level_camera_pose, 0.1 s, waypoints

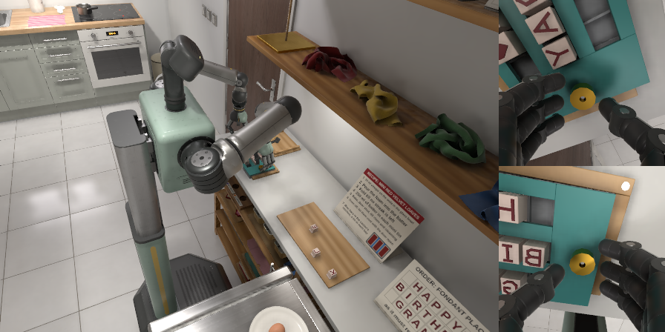R 124 1017 1188, -1 100 1, 65 1 -76, 33, tips 0 -26 145, 23 24 147, 0 25 146, -23 24 147. L 1 1018 1441, 0 100 0, -100 0 5, 33, tips 0 26 145, 23 -24 146, 0 -25 147, -23 -24 147. Base. Camera 1104, 4 66 75, 100 -6 0
R531754547499600501565501424033t500500500i500500500m500500500r500500500 L500754610500600500400500505033t500500500i500500500m500500500r500500500 B500500500

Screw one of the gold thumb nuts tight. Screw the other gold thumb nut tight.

R531754547499600501592501462034 L500755610499600500409499460034t500501500i500501500r500501500 B500499499
